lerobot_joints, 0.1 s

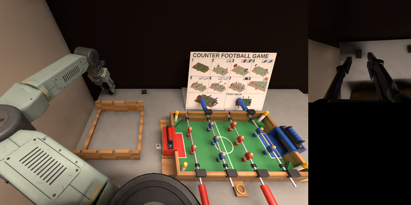R joints -71 102 94 84 81 68 -10, 818 269 71, 34 -2 -94, -6 -100 0, 42. Torso joints 617. Base. Head 0 46. Camera 236 0 548, 69 0 -72, 0 -100 0
{"j1.pos": -70.5, "j2.pos": 102.1, "j3.pos": 93.8, "j4.pos": 84.0, "j5.pos": 80.8, "j6.pos": 68.0, "j7.pos": -10.2, "grip.pos": 35, "t1.pos": 617.4, "forward.pos": 0.0, "left.pos": 0.0, "turn_left.pos": 0.0, "pan.pos": 0.0, "tilt.pos": 46.1}

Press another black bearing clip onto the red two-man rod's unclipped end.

{"j1.pos": -70.5, "j2.pos": 102.2, "j3.pos": 93.8, "j4.pos": 83.9, "j5.pos": 80.8, "j6.pos": 68.1, "j7.pos": -10.1, "grip.pos": 35, "t1.pos": 617.4, "forward.pos": 0.0, "left.pos": -0.2, "turn_left.pos": 0.0, "pan.pos": 0.0, "tilt.pos": 46.0}
